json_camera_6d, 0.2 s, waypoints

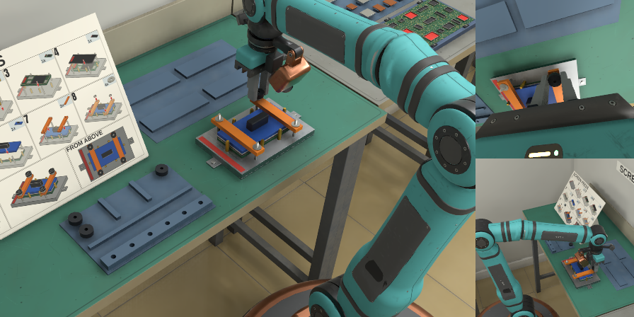R 44 -143 1509, -7 73 68, 73 -43 53, 23. Camera 984, 6 -73 -68
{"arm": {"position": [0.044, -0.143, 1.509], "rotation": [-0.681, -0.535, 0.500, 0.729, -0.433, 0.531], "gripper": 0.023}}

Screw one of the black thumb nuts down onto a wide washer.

{"arm": {"position": [0.045, -0.143, 1.508], "rotation": [-0.856, -0.394, 0.335, 0.513, -0.562, 0.649], "gripper": 0.038}}
